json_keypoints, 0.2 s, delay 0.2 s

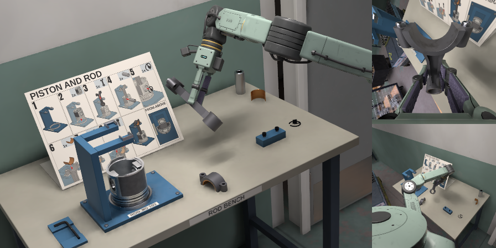R 814 150 948, 9 61 -78, 27 -77 -58, 24. Base. Camera -101 1444 1711, 52 -71 -47, -83 -54 -11
{"arm": {"points": [803.4, 76.4, 1042.4, 807.9, 167.1, 960.9, 819.7, 133.0, 935.5]}, "base": [0.0, 0.0, 0.000]}

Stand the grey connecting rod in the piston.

{"arm": {"points": [782.5, 162.6, 1058.4, 802.7, 260.7, 990.6, 824.1, 243.7, 978.9]}}
